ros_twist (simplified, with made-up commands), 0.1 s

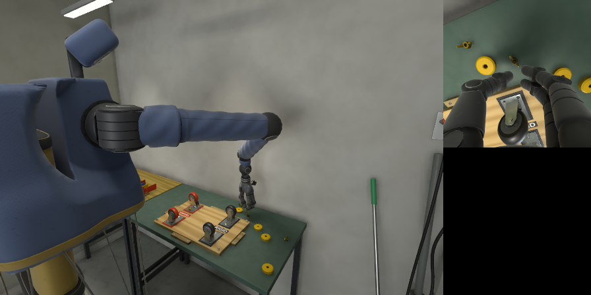R 860 -186 84, 5 -3 -100, -33 -94 1, 14, tips 0 -19 177, 15 17 178, -15 18 178. Base. Camera -247 -880 826, 75 61 -26, 63 -78 -1

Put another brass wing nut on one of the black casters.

twist: {linear: {x: 0.003, y: -0.009, z: -0.015}, angular: {x: 0.00, y: 0.00, z: 0.00}}
gripper: {position: 0.015}
thumb: {thumb_x: 0.000, thumb_y: 0.000, thumb_z: 0.000}
index: {index_x: 0.000, index_y: 0.000, index_z: 0.000}
middle: {middle_x: 0.000, middle_y: 0.000, middle_z: 0.000}
cmd_vel: {linear: {x: 0.000, y: 0.000}, angular: {z: 0.00}}
